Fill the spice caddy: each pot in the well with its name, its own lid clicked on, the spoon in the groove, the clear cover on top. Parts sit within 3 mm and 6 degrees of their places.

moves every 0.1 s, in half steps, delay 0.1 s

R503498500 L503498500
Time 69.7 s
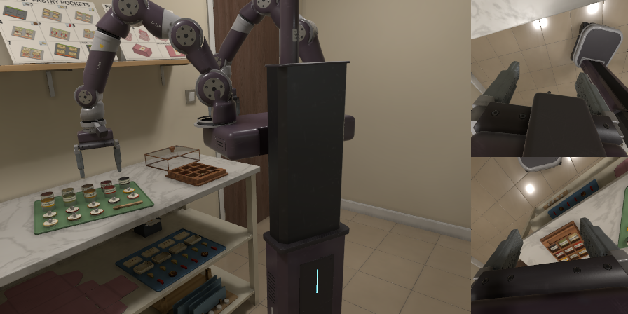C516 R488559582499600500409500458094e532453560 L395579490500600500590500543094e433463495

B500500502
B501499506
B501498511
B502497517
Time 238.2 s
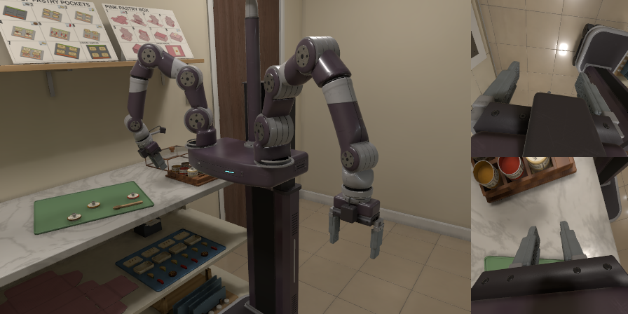C516 R412609592529590532573500432035e421493575 L570614430500600500429501570094e552499465

R419502428497452500505
R418502427499450501500
R418500427499450501503
R419500425497452500500
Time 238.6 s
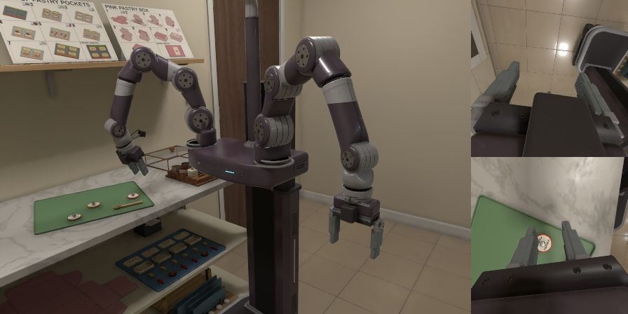C516 R394609576516590541593500463043e417497563 L570614430500600500429501570094e552499465

R416502425497452500500
R418502427497450500500
R419500425499450501505
R418500424497450503500
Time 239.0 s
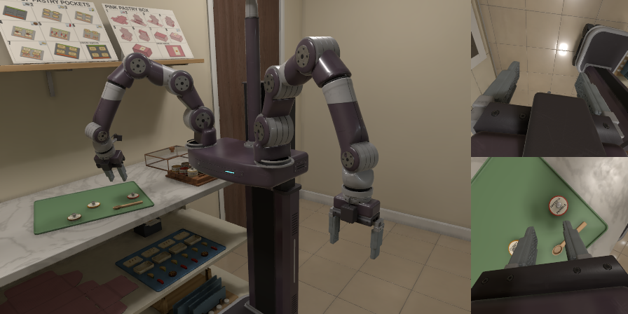C516 R375609559501590543600499500048e413502553 L570614430500600500429500570094e552499465

R418500424497450503503
R418502424499450501500
R418504424499452501500
R420516427499452501500
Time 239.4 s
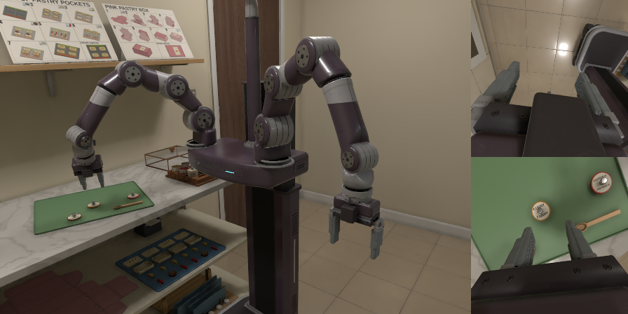C516 R357609542485590540593499536051e408510545 L570614430500600500429500570094e552499465

R429530432499454501503
R452540455499470501500
R474544477497484503500
R489528492
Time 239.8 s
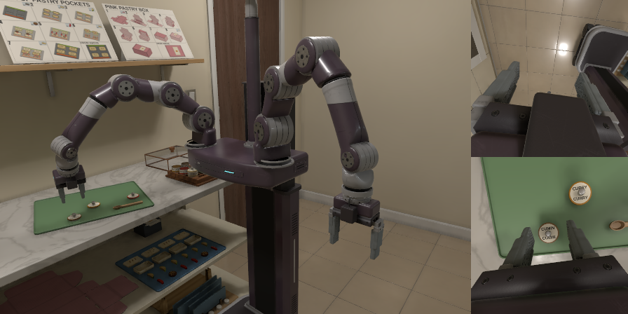C516 R346617532476590536582499557054e404520539 L570614430500600500429500570094e552499465

hold
hold
hold
R500516503500498500492
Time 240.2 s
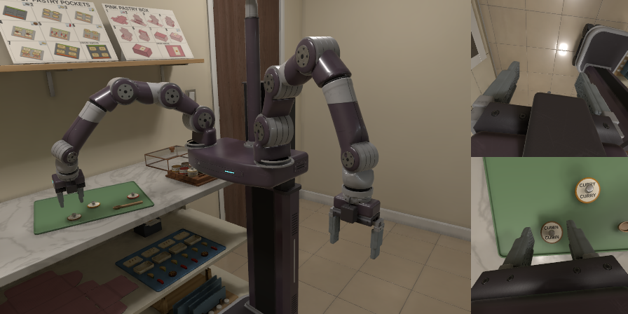C516 R346618531475590535582500557054e404521539 L570614430500600500429500570094e552499465

R499530501499498499482
R499536501
R500536500500500500494
R500532500
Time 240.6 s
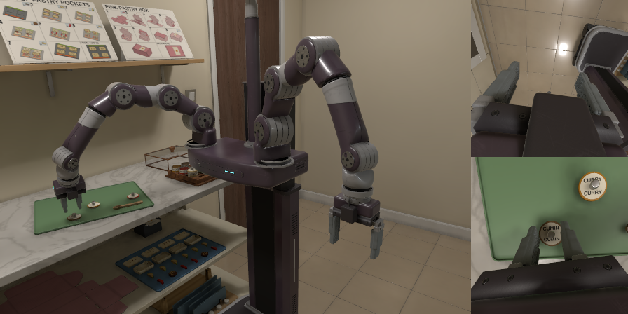C516 R345626531476591535581500558030e402527538 L570614430500600500429500570094e552499465

R501528501
R500516503
hold
hold
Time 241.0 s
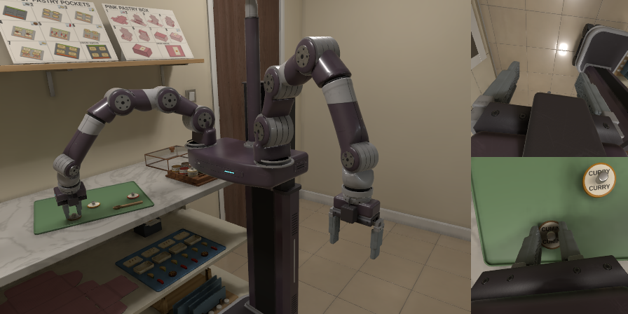C516 R345630531476591535581500558030e401530538 L570614430500600500429500570094e552499465

hold
hold
hold
R503498503
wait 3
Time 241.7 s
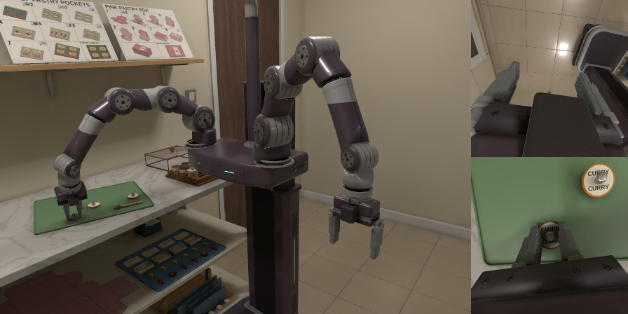C516 R346630531476591535581500558030e401529538 L570614430500600500429500570094e552499465

R500498503500500500470
hold
hold
hold
R501484504
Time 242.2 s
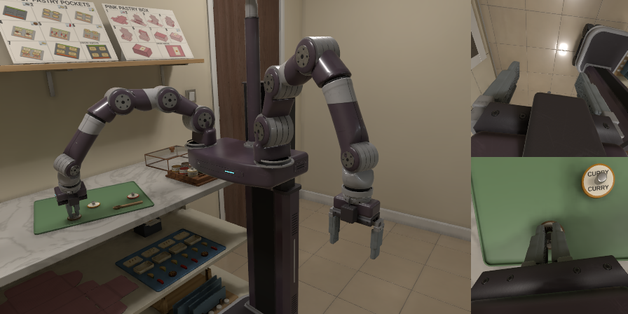C516 R345630531476591535581500558012e401529538 L570614430500600500429500570094e552499465

R503456506499502501500
R511436520499510501500
R524428541500520500500
R536438563501528499500
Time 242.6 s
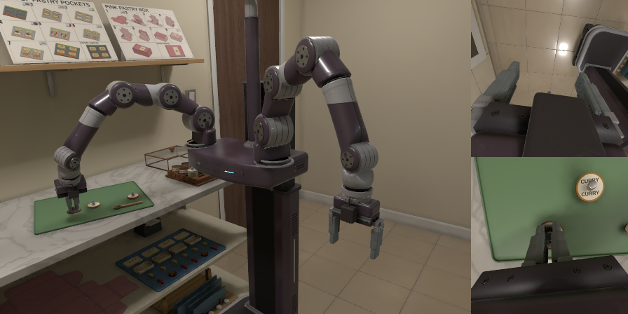C516 R347620534476591535584501554012e404518541 L570614430500600500429500570094e552499465

R546460582500538497500
R553480592500544497500
R554492596501546499500
R557498599501546499500
